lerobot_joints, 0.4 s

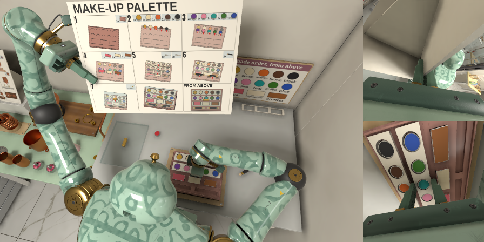R joints 114 31 -88 129 -113 102 -33, 397 -67 45, 0 10 -100, -99 -16 -1, 35. L joints 141 45 -52 65 -97 151 -49, 408 248 496, -9 -80 -59, -83 -27 49, 3. Torso joints 208. Base. Camera 118 -154 935, 47 22 -86, 35 -93 -5
{"right_j1.pos": 113.7, "right_j2.pos": 30.8, "right_j3.pos": -88.1, "right_j4.pos": 129.0, "right_j5.pos": -113.3, "right_j6.pos": 102.3, "right_j7.pos": -32.8, "right_grip.pos": 32, "left_j1.pos": 140.5, "left_j2.pos": 45.4, "left_j3.pos": -52.4, "left_j4.pos": 64.9, "left_j5.pos": -96.7, "left_j6.pos": 151.3, "left_j7.pos": -48.8, "left_grip.pos": 3, "t1.pos": 207.9, "forward.pos": 0.0, "left.pos": 0.0, "turn_left.pos": 0.0}

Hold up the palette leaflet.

{"right_j1.pos": 113.2, "right_j2.pos": 30.5, "right_j3.pos": -88.2, "right_j4.pos": 128.2, "right_j5.pos": -112.8, "right_j6.pos": 102.2, "right_j7.pos": -33.2, "right_grip.pos": 18, "left_j1.pos": 140.0, "left_j2.pos": 45.5, "left_j3.pos": -51.4, "left_j4.pos": 65.1, "left_j5.pos": -96.1, "left_j6.pos": 150.3, "left_j7.pos": -48.0, "left_grip.pos": 0, "t1.pos": 208.1, "forward.pos": 0.0, "left.pos": 0.0, "turn_left.pos": 0.0}
